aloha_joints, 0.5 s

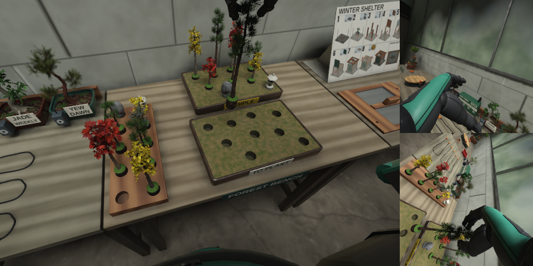R joints 64 65 -26 118 89 -83 -36, 461 -238 1250, 50 -17 -85, 32 95 0, 32, tips 15 21 124, 24 70 125, 6 66 125, -10 43 56, -22 42 51. L joints -2 20 81 142 68 -82 40, 286 496 1259, 86 -29 -43, -46 -79 -40, 96, tips 15 12 123, 21 -106 124, 4 -106 125, -13 -107 122, -28 -104 102. Torso joints 331. Base. Head -17 48. Camera 95 -24 1382, 60 -20 -78, -30 -95 1
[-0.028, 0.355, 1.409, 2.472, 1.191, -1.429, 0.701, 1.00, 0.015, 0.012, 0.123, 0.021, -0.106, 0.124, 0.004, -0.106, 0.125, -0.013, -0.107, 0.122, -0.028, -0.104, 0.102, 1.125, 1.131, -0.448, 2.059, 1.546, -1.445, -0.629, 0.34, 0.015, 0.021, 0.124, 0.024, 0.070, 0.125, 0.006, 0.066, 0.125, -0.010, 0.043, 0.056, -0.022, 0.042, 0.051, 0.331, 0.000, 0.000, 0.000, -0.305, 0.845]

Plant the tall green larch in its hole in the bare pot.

[-0.028, 0.355, 1.409, 2.473, 1.191, -1.429, 0.701, 1.00, 0.015, 0.012, 0.123, 0.021, -0.106, 0.124, 0.004, -0.106, 0.125, -0.013, -0.107, 0.122, -0.028, -0.104, 0.102, 0.825, 1.285, -0.419, 2.076, 1.533, -1.183, -0.764, 0.18, 0.016, 0.032, 0.122, 0.023, 0.064, 0.124, 0.006, 0.060, 0.123, -0.010, 0.043, 0.056, -0.021, 0.042, 0.050, 0.331, 0.000, 0.000, 0.000, -0.304, 0.845]
